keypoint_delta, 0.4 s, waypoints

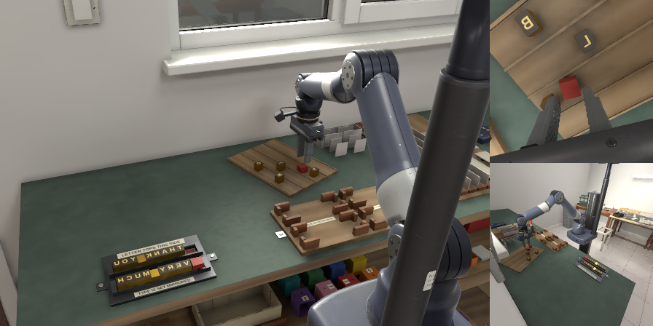R 187 664 1191, 0 100 0, -43 0 90, 31. Base. Camera 728, 1 50 86, 100 -1 0

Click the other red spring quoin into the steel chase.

R499506499500500502500500502 B500500500
